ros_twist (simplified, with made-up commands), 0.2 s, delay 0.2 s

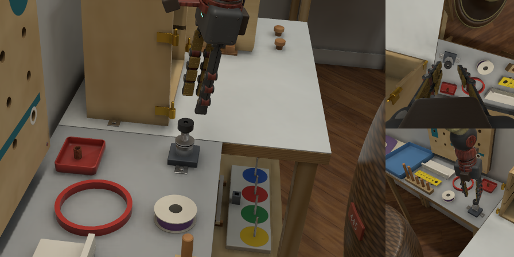R 436 -218 146, 13 -7 -99, -13 99 -9, 44. Camera 525 631 629, -8 -83 -55, -100 6 6

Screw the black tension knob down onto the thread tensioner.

twist: {linear: {x: -0.037, y: 0.025, z: 0.038}, angular: {x: -0.13, y: -0.29, z: -0.01}}
gripper: {position: 0.044}
